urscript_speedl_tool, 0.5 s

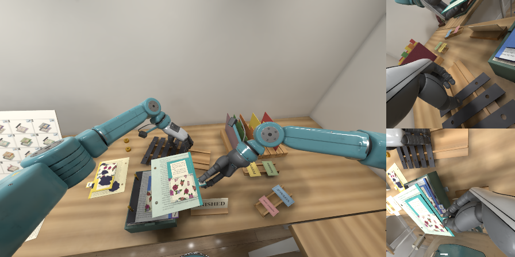R 28 384 184, -86 6 -51, 0 99 11, 0, tips 15 40 124, 22 52 125, 4 51 125. L -57 488 381, 3 100 0, -98 3 17, 34, tips 15 -22 125, 21 -71 126, 4 -72 125. Base. Head -7 44. Camera 551, 0 69 72, 100 0 0

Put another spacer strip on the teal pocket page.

speedl(in_tool([0.014, 0.071, 0.044, 0.04, 0.10, 0.09]), a=5) # right
rq_move(255) # right
set_thumb([0.000, 0.000, 0.000]) # right
set_index([0.000, 0.000, 0.000]) # right
set_middle([0.000, 0.000, 0.000]) # right
speedl(in_tool([0.000, 0.000, 0.000, 0.00, 0.00, 0.00]), a=5) # left
rq_move(163) # left
set_thumb([0.000, 0.000, 0.000]) # left
set_index([0.000, 0.000, 0.000]) # left
set_middle([0.000, 0.000, 0.000]) # left
set_base([0.000, 0.000, 0.000])
set_head([0.00, 0.00])
